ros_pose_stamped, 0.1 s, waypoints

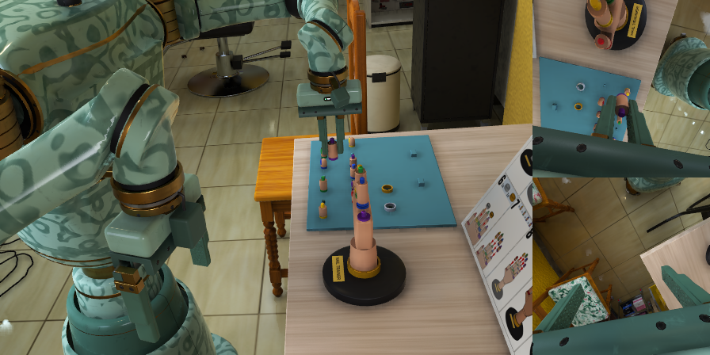R 440 -363 1044, 0 0 -100, 0 100 0, 110. L 475 143 951, 1 -1 -100, -96 -27 -1, 16. Base. Camera 741 -744 1463, -36 77 -52, 93 36 -11
right_pose: {position: {x: 0.4398, y: -0.3626, z: 1.0444}, orientation: {x: 0.000, y: -1.000, z: 0.001, w: 0.000}}
right_gripper: {position: 0.1100}
left_pose: {position: {x: 0.4747, y: 0.1428, z: 0.9507}, orientation: {x: -0.798, y: 0.602, z: -0.008, w: 0.001}}
left_gripper: {position: 0.0165}
base: {forward: 0.0000, left: 0.0000, turn_left: 0.000}

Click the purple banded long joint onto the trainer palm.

right_pose: {position: {x: 0.4399, y: -0.3628, z: 1.0453}, orientation: {x: 0.000, y: -1.000, z: 0.000, w: 0.000}}
left_pose: {position: {x: 0.5046, y: 0.0938, z: 0.9970}, orientation: {x: -0.795, y: 0.606, z: -0.013, w: 0.003}}
left_gripper: {position: 0.0000}
base: {forward: -0.0001, left: 0.0000, turn_left: 0.000}
